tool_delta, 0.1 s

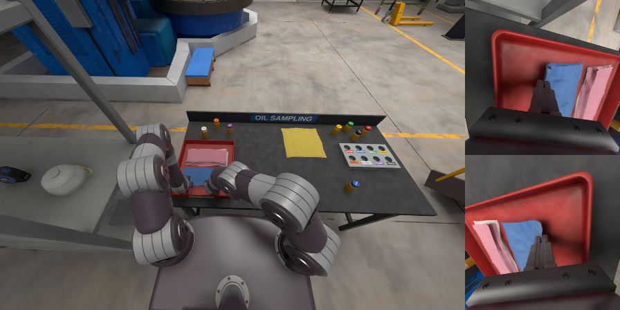R -88 847 374, 1 91 42, -4 42 -91, 2. L -266 849 381, -11 90 43, 10 -42 90, 2. Base. Camera 879, 0 82 57, 100 0 0

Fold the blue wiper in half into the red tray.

R500500500500500500522 L500500500500500500522
